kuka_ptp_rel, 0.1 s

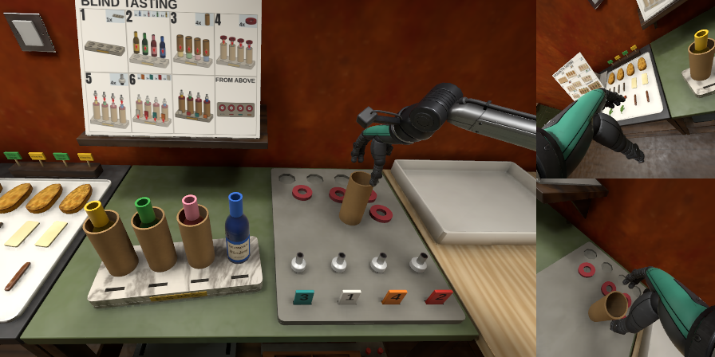R joints 93 88 -90 107 66 -57 42, 502 -440 180, 1 2 -100, 97 -25 0, 74, tips 15 2 124, 24 92 125, 6 91 125, -10 40 66, -22 39 59. L joints 79 99 -66 126 78 -62 32, 431 369 242, 0 0 -100, -100 0 0, 96, tips 15 12 123, 21 -106 124, 4 -106 125, -13 -107 122, -28 -104 102. Torso joints 271. Base. Head -22 33. Camera 125 -33 538, 72 -31 -62, -37 -93 4

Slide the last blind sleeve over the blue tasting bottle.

R: PTP_REL {A1 -0.46, A2 0.08, A3 -0.29, A4 0.18, A5 -0.50, A6 0.60, A7 0.45}
R: GRIP(74.6)
